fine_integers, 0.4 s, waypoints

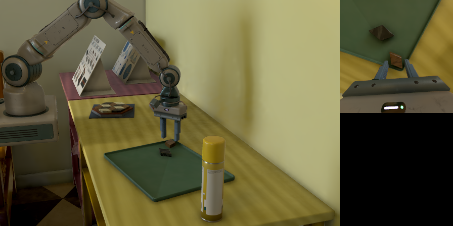R 564 -216 41, 1 0 -100, -68 74 0, 45. Base. Camera 182 -1650 592, 24 92 -30, 97 -26 0
56398,-21639,4145,-11357,29232,-27,4541,0,0,0

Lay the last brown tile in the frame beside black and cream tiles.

56412,-21713,2821,-11483,29185,-33,4541,-1,0,-1
